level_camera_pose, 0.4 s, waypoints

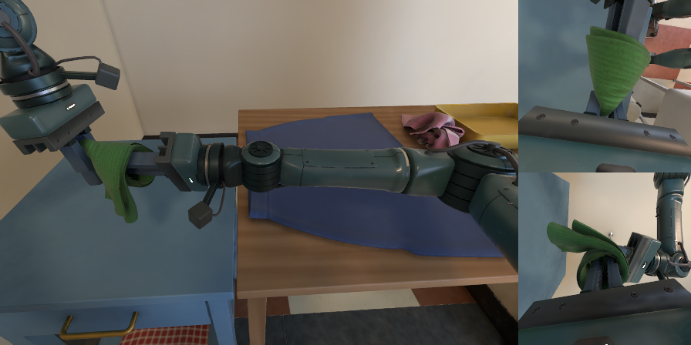R -206 220 311, -100 0 3, -1 -88 -48, 11. L -253 239 312, 15 99 0, -5 0 -100, 13. Base. Camera 1206, 0 61 80, 100 0 0
R449555328400500503499412452011 L437560328515599500495500400013 B500500500

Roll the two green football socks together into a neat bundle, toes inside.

R462555327400500503499412452011 L436560328515599500496500400007
